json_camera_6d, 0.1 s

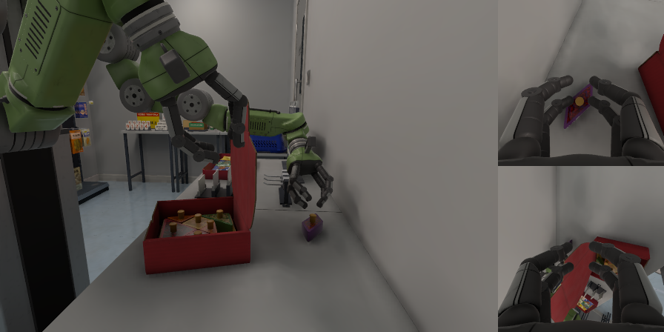R -39 -34 386, 44 76 48, -85 52 -5, 24, tips 18 -20 146, 18 20 147, -18 20 147, -18 -20 146. L 162 83 672, 10 81 -58, -99 3 -14, 24, tips 18 20 147, 18 -20 147, -18 -20 146, -18 20 147. Base. Camera 1083, 1 -97 -23
{"right": {"position": [-0.039, -0.034, 0.386], "rotation": [0.288, 0.386, -0.876, -0.853, 0.519, -0.051], "gripper": 0.024, "thumb": [0.018, -0.020, 0.146], "index": [0.018, 0.020, 0.147], "middle": [-0.018, 0.020, 0.147], "ring": [-0.018, -0.020, 0.146]}, "left": {"position": [0.162, 0.083, 0.672], "rotation": [0.095, -0.590, -0.802, -0.990, 0.027, -0.137], "gripper": 0.024, "thumb": [0.018, 0.020, 0.147], "index": [0.018, -0.020, 0.147], "middle": [-0.018, -0.020, 0.146], "ring": [-0.018, 0.020, 0.147]}, "base": [0.000, 0.000, 0.000]}

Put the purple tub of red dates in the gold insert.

{"right": {"position": [-0.040, -0.034, 0.387], "rotation": [0.288, 0.386, -0.877, -0.853, 0.519, -0.051], "gripper": 0.024, "thumb": [0.018, -0.020, 0.146], "index": [0.018, 0.020, 0.146], "middle": [-0.018, 0.021, 0.147], "ring": [-0.018, -0.020, 0.146]}, "left": {"position": [0.162, 0.084, 0.670], "rotation": [0.100, -0.595, -0.798, -0.989, 0.031, -0.147], "gripper": 0.023, "thumb": [0.018, 0.020, 0.147], "index": [0.018, -0.020, 0.147], "middle": [-0.018, -0.020, 0.147], "ring": [-0.018, 0.020, 0.147]}, "base": [0.000, 0.000, 0.000]}
